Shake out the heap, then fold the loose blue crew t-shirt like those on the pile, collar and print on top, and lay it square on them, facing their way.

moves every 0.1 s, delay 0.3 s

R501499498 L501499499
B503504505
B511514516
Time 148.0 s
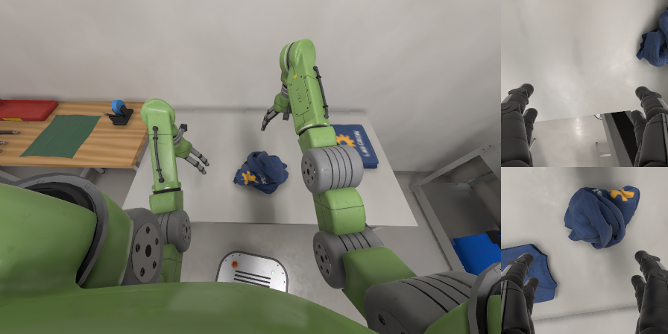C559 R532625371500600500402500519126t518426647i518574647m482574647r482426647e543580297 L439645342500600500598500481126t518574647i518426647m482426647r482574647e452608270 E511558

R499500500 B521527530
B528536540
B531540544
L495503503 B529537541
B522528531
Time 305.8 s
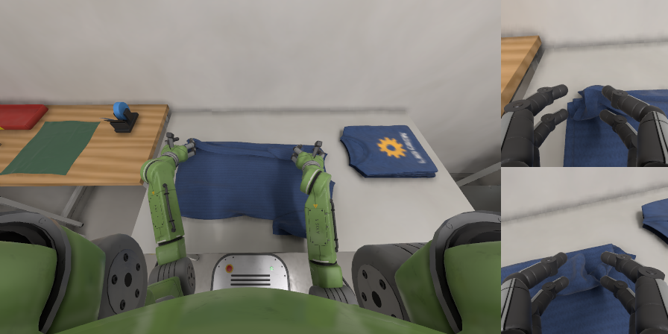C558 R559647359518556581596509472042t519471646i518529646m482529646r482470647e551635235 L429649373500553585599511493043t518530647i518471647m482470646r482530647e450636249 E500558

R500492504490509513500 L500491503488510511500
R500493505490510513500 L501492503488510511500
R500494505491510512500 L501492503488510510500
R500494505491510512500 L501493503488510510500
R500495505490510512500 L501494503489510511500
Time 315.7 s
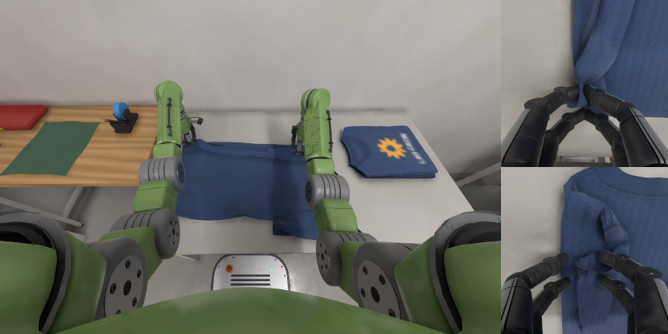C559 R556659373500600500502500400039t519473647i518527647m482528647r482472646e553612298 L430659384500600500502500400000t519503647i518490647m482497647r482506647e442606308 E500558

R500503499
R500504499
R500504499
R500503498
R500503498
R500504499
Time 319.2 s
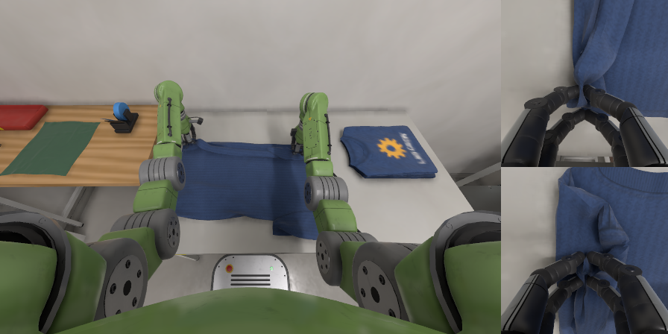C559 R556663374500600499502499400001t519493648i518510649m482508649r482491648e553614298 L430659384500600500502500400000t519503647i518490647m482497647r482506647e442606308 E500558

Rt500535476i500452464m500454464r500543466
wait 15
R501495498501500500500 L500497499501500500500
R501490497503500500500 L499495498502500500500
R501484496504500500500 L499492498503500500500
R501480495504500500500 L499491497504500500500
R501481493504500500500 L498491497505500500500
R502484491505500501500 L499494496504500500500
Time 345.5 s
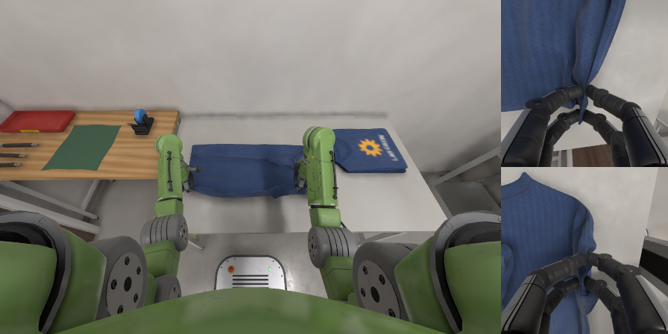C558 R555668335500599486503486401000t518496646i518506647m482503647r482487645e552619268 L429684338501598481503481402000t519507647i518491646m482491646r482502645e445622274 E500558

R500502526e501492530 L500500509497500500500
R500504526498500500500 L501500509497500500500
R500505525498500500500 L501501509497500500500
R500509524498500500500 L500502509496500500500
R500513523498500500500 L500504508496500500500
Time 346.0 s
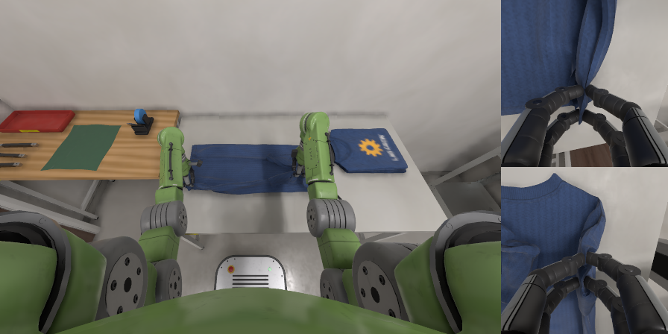C558 R555669348500598481503481402000t518496646i518506647m482503647r482487645e552614281 L429684342501597475503475403000t519507647i518491646m482491646r482502645e444620281 E500558

R501516519498500500500 L501505507497500500500
R501518515498500500500 L501506505497500500500
R500521512499500500500 L500507503496500500500
R500523509499500500500 L500507503496500500500
R500521505499500500500 L500507502497500500500
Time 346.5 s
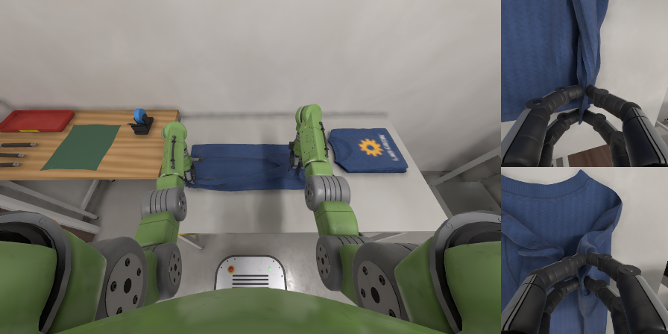C559 R555676360500597474503474403000t518496646i518506647m482503647r482487645e552611299 L429686346501595468503468405000t519507647i518491646m482491646r482502645e443617291 E500558

R500516503499500500500 L500505500498500500500
R500509500 L500502499
hold
hold
hold
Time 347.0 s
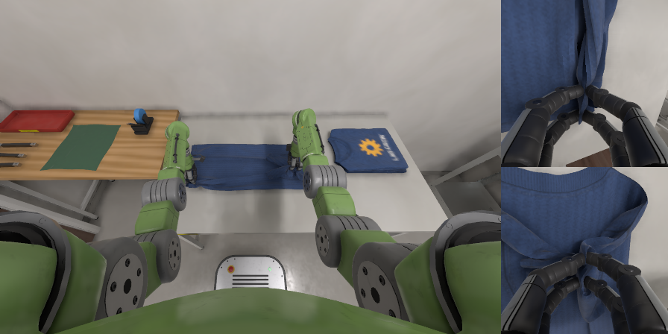C559 R555685364500596471503471404000t518496646i518506646m482503647r482487645e552611305 L429690347501593462503462407000t519507647i518491646m482491647r482502645e442615296 E500558

hold
hold
L500500499
L500500499
hold
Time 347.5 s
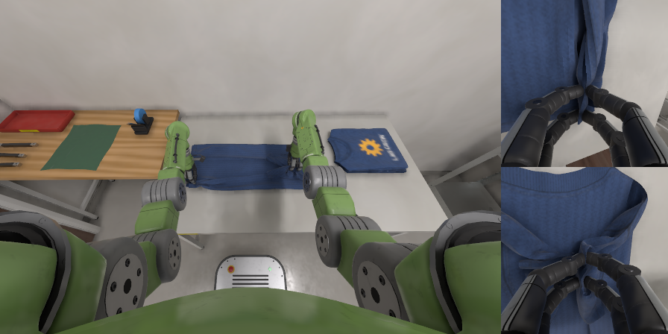C558 R555686364500596472503472404000t518496646i518506646m482503647r482487645e552611305 L429689348501593463503463407000t519507647i518491646m482491647r482501645e442615296 E500558

hold
hold
L501500499
hold
hold
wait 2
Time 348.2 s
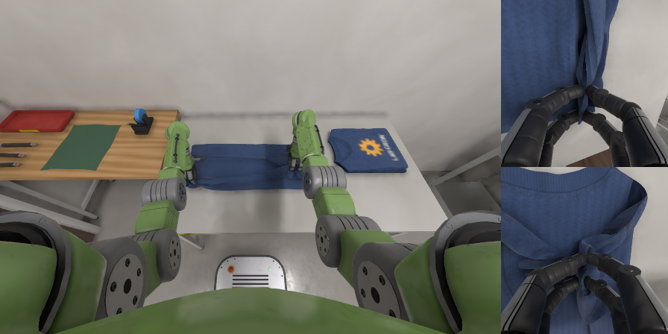C559 R555686364500596472503472404000t518496646i518506646m482503647r482487645e552611305 L429690348501593463503463407000t519507647i518491646m482491647r482501645e442615296 E500558

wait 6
Rt501526483i500461471m500462470r500538476 Lt500470480i500539472m500539472r500465473
Rt501509493i500480487m500482487r500521490 Lt500487491i500521488m500521488r500485489
Rt501489500i500506499m500509498r500499500 Lt500508498i500496499m500496498r500511500
Rt500482501i500517500m500519499r500490501 Lt500515499i500486500m500486500r500521501
Rt500482501i500519500m500520500r500487502 Lt500516500i500483501m500484500r500522502
Rt500489501i500514501m500514501
Rt500498501i500505501m500505501r500496501 Lt500503501i500495501m500496501r500505501
Rt500501500i500499500m500499500r500501500 Lt500499500
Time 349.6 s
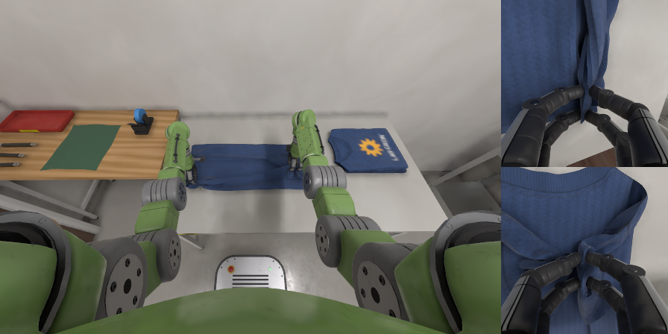C559 R555686364500596472503472404009t518486646i518511645m482511645r482486645e552611305 L429690348501593463503463407010t519514646i518488645m482487645r482511645e442615296 E500558

Rt500508498i500489497m500489497r500512497 Li500501500r500498500
Rt500514495i500479493m500479493r500521493 Lm500501500
Rm500482494
Rt500494502i500509503m500509503r500490503
Rt500489504m500515505r500484505
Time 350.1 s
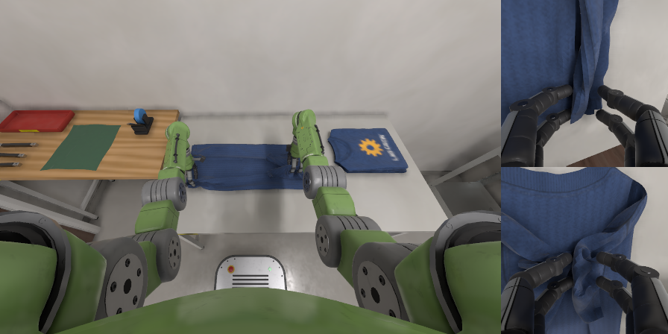C559 R555686364500596472503472404027t518478646i518521646m482521646r482480646e552611305 L429690348501593463503463407031t519523646i518476647m482477647r482524647e442615296 E500558

Rt500490503m500516504r500484504
Rm500506501r500494501
Rt500499500m500501500r500499500
Rr500501500
hold
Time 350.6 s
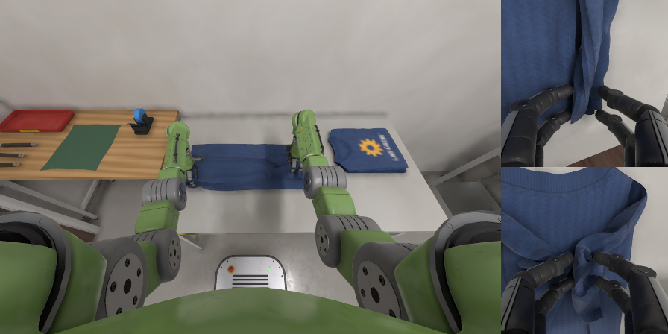C559 R555686364500596472503472404028t518477646i518522646m482524647r482476647e552611305 L429690348501593463503463407030t519523646i518477646m482477647r482523647e442615296 E500558

Rm500499500r500501500
L500498498
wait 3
R500499500501500500500 L500499500502500500500
R500499501503501499500 L500499501504500500500
R501500504505501499500 L500500504507500500500
R501500506506500500500 L499499507510501500500
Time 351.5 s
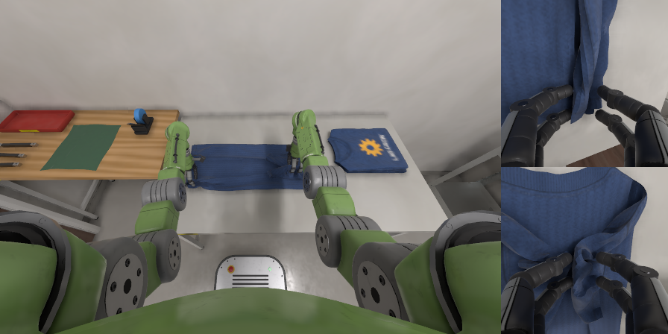C559 R555686364500596472503472404030t518477646i518523646m482523647r482477647e552611305 L429690348501593463503463407030t519523646i518477646m482477647r482523647e442615296 E500558

R501499508507500500500 L499499509511501500500
R500499510508500500500 L499499512510500500500
R500499512507500500500 L500500516509500501500
R501499514507500500500 L500499520509500501500
R501497515507500500500 L500499521509500500500
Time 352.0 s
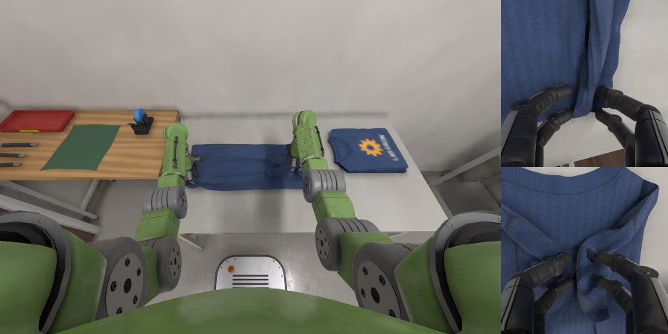C559 R555686367501598480502480402030t518477646i518523646m482523647r482477647e552614303 L429690351501597476502476403030t519523646i518477646m482477647r482523647e443619291 E500558

R502496514507500501500 L500498519508500500500
R502492513506500501500 L500492518508500500500
R502487512506500500500 L500486516507500500500
R501483509505500500500 L499482511506500500500
R501483504504500500500 L499481506505500500500
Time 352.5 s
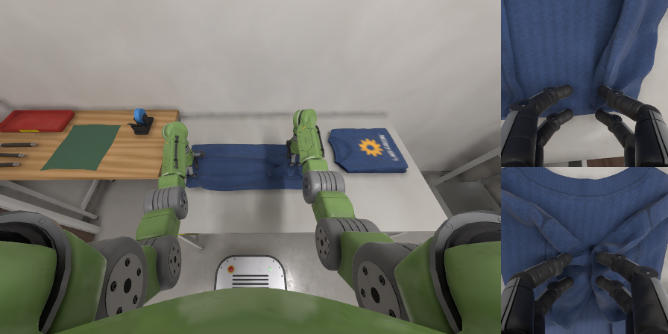C559 R556685376500600493502493400030t518477646i518523647m482523647r482477647e553614303 L428689363500600492502492400030t519523646i518477646m482477647r482523647e443620292 E500558

R502482500503500500500 L500482502
R503482499503500500500 L500482500
R504481498502500500500 L499481499
R505481498502500500500 L499481499
R506479498502500500500 L499480499
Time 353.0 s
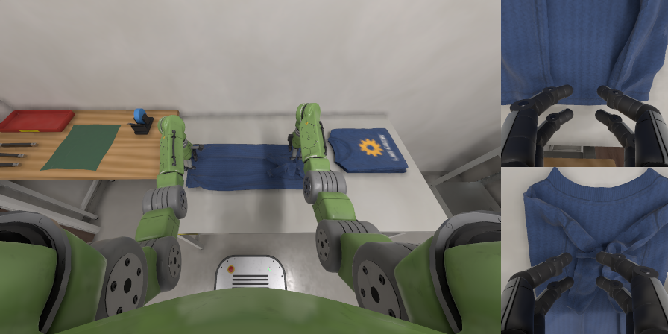C559 R556677380500600501502501400030t518477646i518523647m482523647r482477647e553614302 L428681368500600500502500400030t519523646i518477646m482477647r482523647e443618292 E500558

R507479497 L500480499
R508477497502500500500 L500479499
R509477497 L500479499
R508480497501500500500 L500482499
R506485497501500500500 L500487499
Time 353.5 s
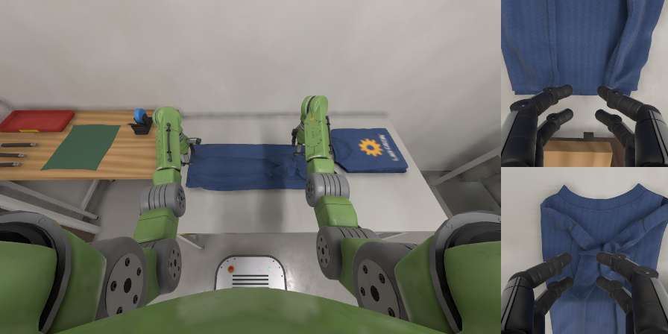C559 R559666379500600505502505400030t518477646i518523647m482523647r482477647e554613299 L428671368500600500502500400030t519523646i518477646m482477647r482523647e442614292 E500558

L500493498
R501497499
L500499499
hold
Rt500497500i500503500m500503500r500497500 Lt500503500i500497500m500497500r500503500
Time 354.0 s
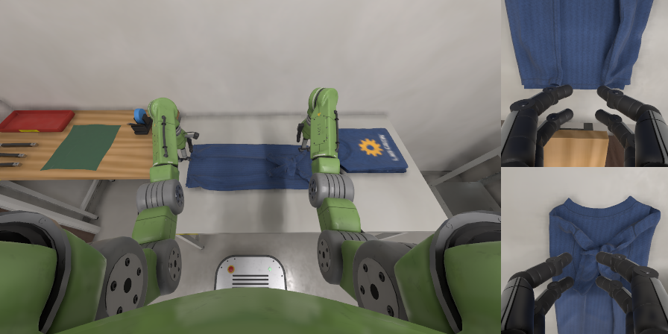C558 R562659379500600507502507400030t518477646i518523647m482523647r482477647e555611298 L427664368500600500502500400030t519523646i518477646m482477647r482523647e442611293 E500558

R501499499500498500500t500494500i500507500m500506500r500494500 L500499497500496500500t500506500i500494500m500493500r500506500
R502499499500496499500t500494500m500506500 L500498495500492500500i500494500m500494500
R504499500500494499500 L499498493501488500500
R505499500500493499500 L499498491501484499500
R505499500500492499500 L499497490501482499500
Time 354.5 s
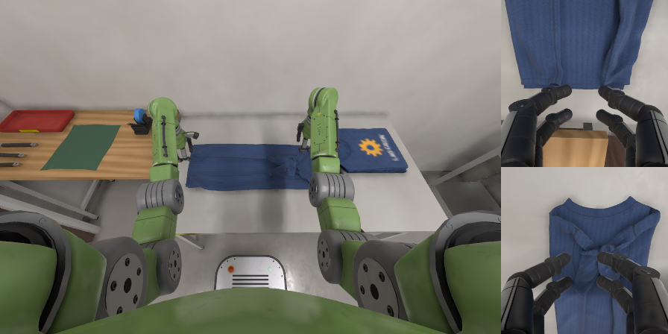C559 R562659379500600507504507400038t518473646i518527647m482527647r482473647e556611298 L427664368500600500506500400038t519527646i518473647m482473647r482527647e442611292 E500558

R505500500500491498500 L499497490501482499500
R505500500500491498500 L498497490501483499500
R505500500499492499500 L498498490501482499500
R504499500499492499500 L499498491501482499500e500503493
R505499500500492499500 L499498491501482500500e501504494
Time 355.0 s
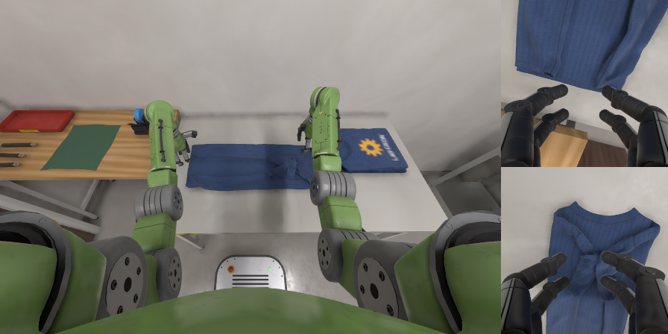C558 R565659380502600507519506402043t518470646i518530647m482529647r482471647e556610299 L427663364502600502535501406043t519529646i518471647m482471647r482529647e442611287 E500558

R505499501500491498500 L499497491501483500500
R505499500500491498500 L499497490501483499500
R505500500500492499500 L499497490501482499500
R505500500500492499500 L499497490500482499500
R505499500500491499500 L499497490500482499500
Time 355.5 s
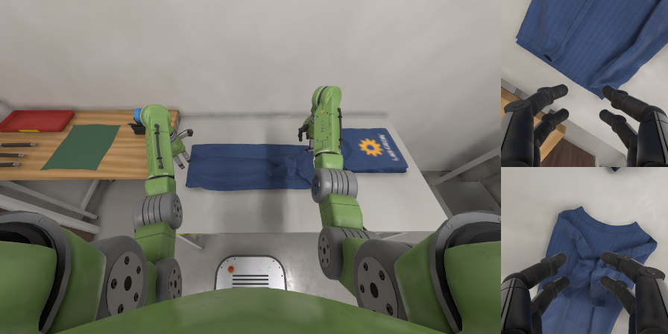C559 R567659380503600506532505405043t518470646i518530647m482529647r482471647e557608300 L426662360502600504561503420043t519529646i518471647m482471647r482529647e443613282 E500558

R505499500500491498500 L498498491501483499500
R505500500500492498500 L498498491501483499500
R504500500500492499500 L499497490501482499500
R505499500500492499500 L499497490501482499500
R505499500500491498500 L499498491501482499500
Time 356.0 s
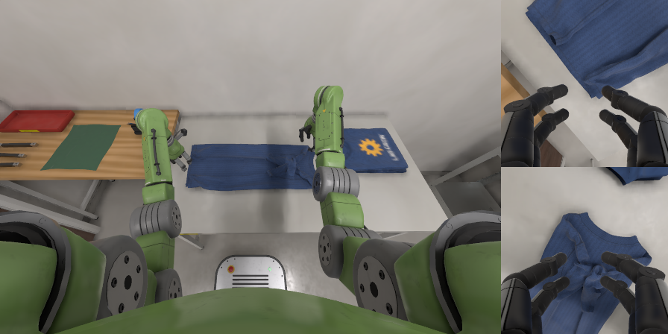C558 R570659381505600506548503412043t518470646i518530647m482529647r482471647e558607301 L425661355502600507585502447043t519529646i518471647m482471647r482529647e443612276 E500558

R505499501500491498500 L499498491501483499500
R504499501500492499500 L499497491501483500500
R505499500500492499500 L499497490501482500500
R505500499500492499500 L499497491501483499500
R504500499500493499500 L499498492500486499500
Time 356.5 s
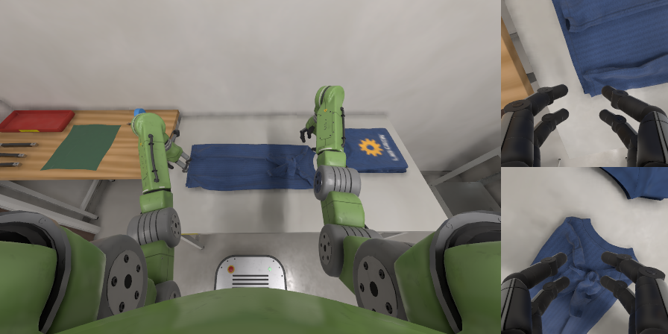C558 R573659382506600506561501421043t518470646i518530647m482529647r482471647e559606302 L425659350501600509597501477043t519529646i518471647m482471647r482529647e444611271 E500558

R503499500500495499500 L499499494500490499500
L500499496500495500500
L500500498500498500500
hold
hold
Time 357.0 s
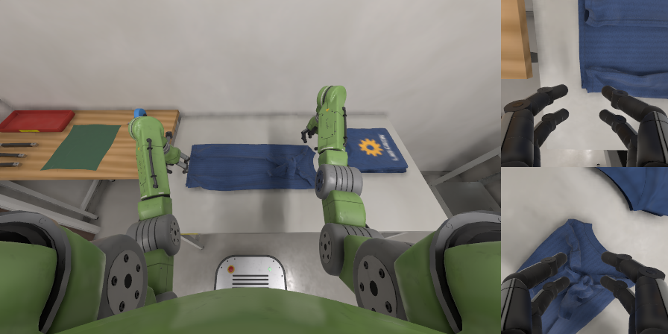C558 R574659382507600507570500429043t518470646i518530647m482529647r482471647e559606302 L424659347499599510600500501043t519529646i518471647m482471647r482529647e445611268 E500558

hold
L501499499
L502499500 B500500502
L503499500500501500500 B500500503
L503499500 B501500504
L505500501500501500500 B501500505
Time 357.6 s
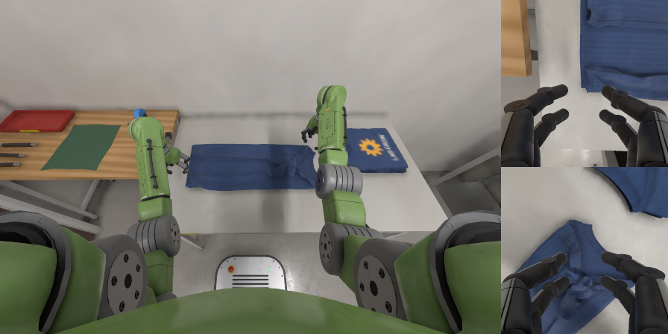C558 R575659383507599507570500429043t518470646i518530647m482529647r482471647e559606302 L424659347499599510600500503043t519529646i518471647m482471647r482529647e445610267 E500558

L506500502500502500500 B501500507
L507500502e501503503 B501500508
L508499502500502500500e501503503 B501500509
L509499503500502500500e502501504 B501500510
L510499503501502500500e502499504 B502501511
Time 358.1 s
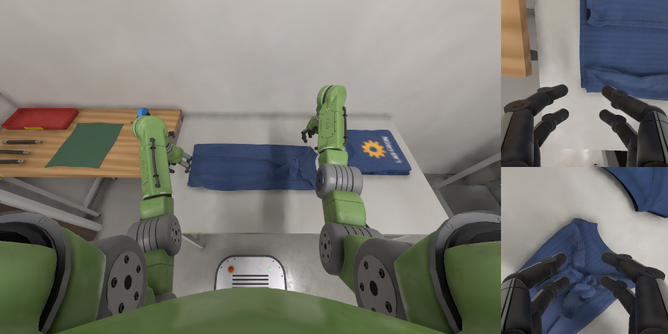C558 R575659383507599507570500429043t518470646i518530647m482529647r482471647e559606302 L427658348499599510600501500043t519529646i518471647m482471647r482529647e446610268 E500558

L511499503501502500500e502500503 B502501512
L511499504500503500500e502500504 B502500513
L512500504500503500500e502499505 B502500514
L514500504500503499500e503499505 B502500515
L515500503500503499500e503500505 B502500516
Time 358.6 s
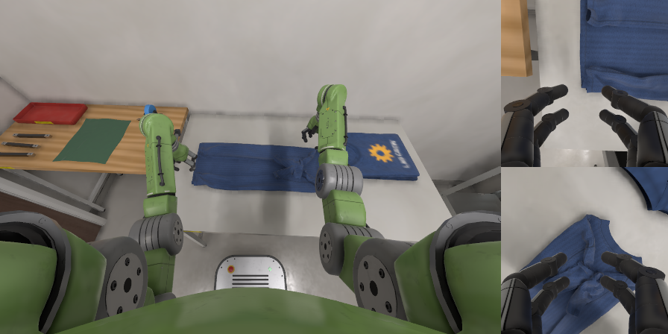C558 R575658383507599507570500429043t518470646i518530647m482529647r482471647e559605302 L433658351500599510600501496043t519529646i518471647m482471647r482529647e447610269 E500558

L516499504500504500500e504500504 B502500517
L517499504500504500500e504499505 B503501518
L517499504500504500500e504499505 B503501519
R499500499 L517499504500504500500e504499504 B503500520
L518499505500504500500e505499505 B503500521
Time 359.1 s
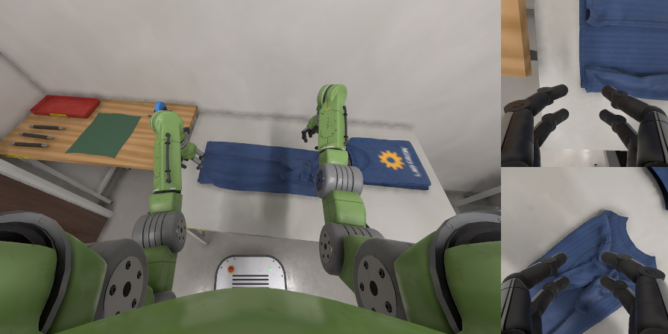C558 R575658383507599507570500429043t518470646i518530647m482529647r482471647e560605302 L440658353500599510600501490043t519529646i518471647m482471647r482529647e448610271 E500558

L520499504501504500500e505499505 B503501522
Re500498501 L521500504500504499500e505501506 B503501522
L521500503500504499500 B503500522
L521499503500505500500 B503500523
L522499503500505500500 B503501524
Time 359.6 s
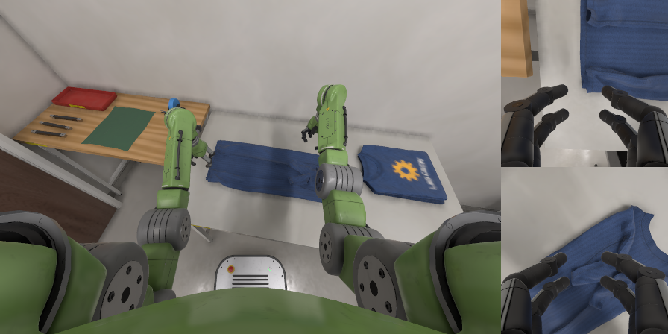C558 R574658382507599507570500429043t518470646i518530647m482529647r482471647e559605302 L451658356501599510598501482043t519529646i518471647m482471647r482529647e451610273 E500558

L523499503500505500500 B503501524
L522499502501505499500 B504500524
L523500502501505499500 B504500525
L524500502500505500500 B504501525
L524499502500505500500 B503501525
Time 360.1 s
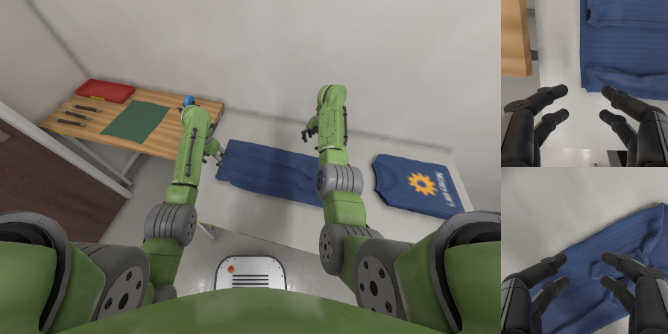C558 R575658382507599507570500429043t518470646i518530647m482529647r482471647e559605302 L463658358502599510596501474043t519529646i518471647m482471647r482529647e455609276 E500558

L524499500500505499500 B503501526
L524499500500505499500 B503500526
L524499499500505500500 B504500526
L524499499500505500500 B504500526
L525499499500505500500 B504501526
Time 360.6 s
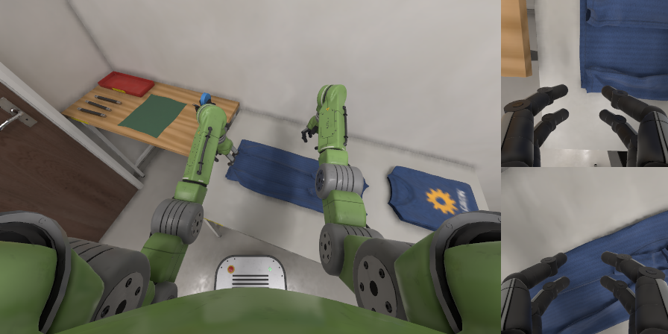C558 R575658382507599507570500429043t518470646i518530647m482529647r482471647e559605302 L476658359503599510594500465043t519529646i518471647m482471647r482529647e459608278 E500558

L524500499500505499500 B503501525
L523499498501505499500 B503501525
L523499497501505500500 B504501526
L524499497500505500500 B504500526
L523500497500505499500 B503500525
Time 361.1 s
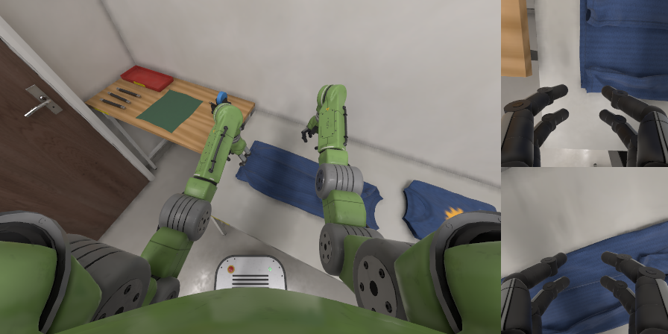C559 R574659382507599507570500429043t518470646i518530647m482529647r482471647e559605301 L488658359504599509590500456043t519529646i518471647m482471647r482529647e463607279 E500558

Re500498502 L523500496500505499500e509502504 B503500524
L522499495500505500500 B504501524
L521498496500505500500 B504501523
L521499496500505500500 B503501523
L520500495500505499500 B503500522
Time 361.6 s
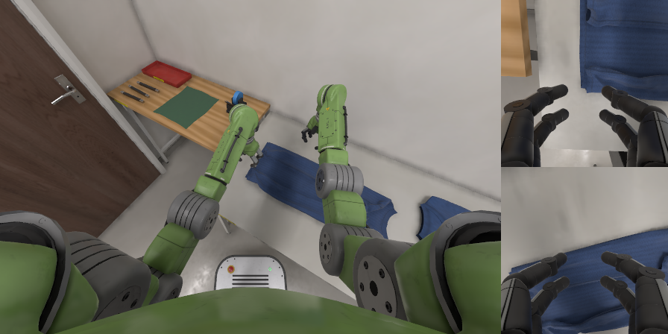C558 R574658382507599507570500429043t518470646i518530647m482529647r482471647e559605302 L501658358505599509586501448043t519529646i518471647m482471647r482529647e468606282 E500558

L519499494500504499500 B503500522
L519499494500504500500 B503501521
L519499495500504500500 B503501521
L517499495500504499500 B503500520
L516499495501504499500 B502500519
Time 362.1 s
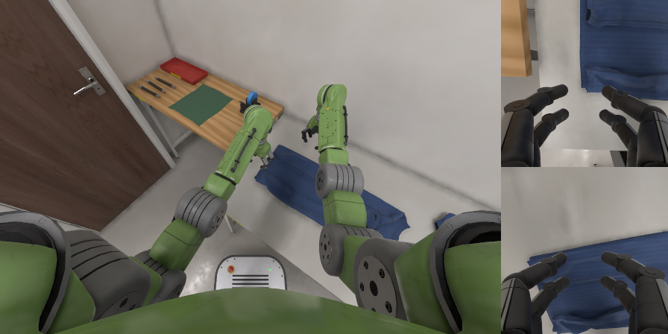C558 R574658382507599507570500429043t518470646i518530647m482529647r482471647e559605302 L512658356505600508581501441043t519529646i518471647m482471647r482529647e472605283 E500558

L515500494500504500500 B502501517
L515499493500503500500 B502501517
L513498494500503500500 B503500516
L512499495500503500500 B502500515
L512500495500503500500 B502500514
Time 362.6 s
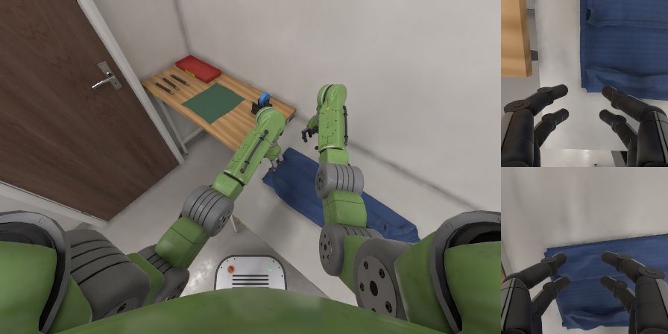C558 R574658382507599507570500429043t518470646i518530647m482529647r482471647e559605302 L521658353506600508577500436043t519529646i518471647m482471647r482529647e476604283 E500558

L511500495500502499500 B502500513
L510499495500502499500 B502500512
L509499495500502500500 B501500511
L508499495501502500500 B501500510
L506498496501502499500 B501500508
